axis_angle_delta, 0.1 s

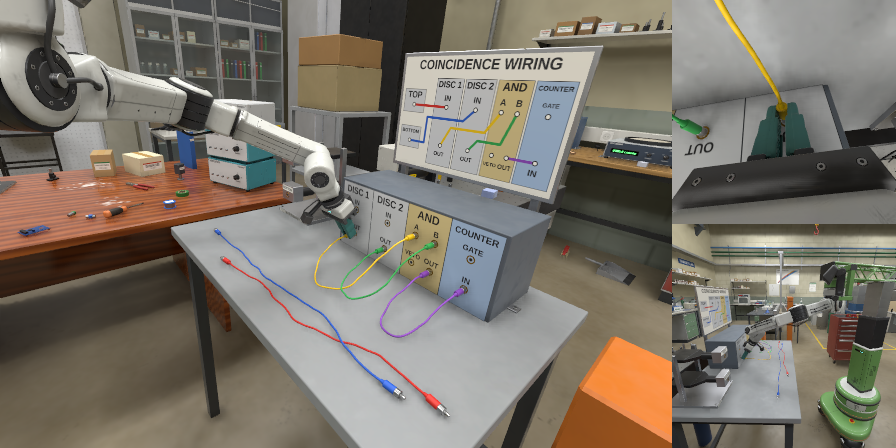R 970 -101 61, 49 -16 -86, 31 95 0, 11. Base. Camera 186 -531 457, 79 48 -39, 54 -84 5

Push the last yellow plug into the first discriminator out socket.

position: 1.3 -0.4 -0.1; rotation: -0.24 -0.97 0.00 1.6; gripper: 0.0
